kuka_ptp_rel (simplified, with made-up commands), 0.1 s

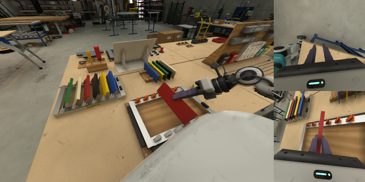R joints 95 136 -98 132 -66 54 9, 295 -414 127, 60 37 -71, -18 -80 -57, 17. L joints 118 72 -105 113 102 -97 -36, 391 350 168, 0 0 -100, 97 22 0, 29. Torso joints 363. Base. Head -34 43. Camera 138 -47 488, 60 -41 -68, -57 -82 0

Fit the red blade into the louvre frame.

R: PTP_REL {A1 -0.08, A2 0.01, A3 -0.10, A4 0.18, A5 -0.14, A6 -0.21, A7 0.10}
R: GRIP(0.1)
L: PTP_REL {A1 0.01, A2 0.05, A3 0.00, A4 0.02, A5 0.00, A6 -0.01, A7 -0.03}
